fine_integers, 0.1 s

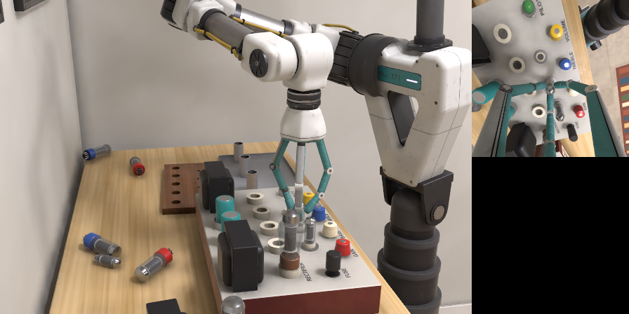R 338 20 109, 0 0 -100, -36 93 0, 17, tips 0 -16 199, 13 7 199, -12 6 199. Base. Camera 920 809 570, -46 -82 -34, -87 49 -1
33848,2042,10945,5726,-30855,64,1717,0,-1607,19873,1348,702,19864,-1206,648,19865,0,0,0

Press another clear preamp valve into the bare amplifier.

33890,2040,10727,5720,-30846,68,2039,0,-1830,19876,1487,819,19872,-1431,760,19870,-11,4,-2
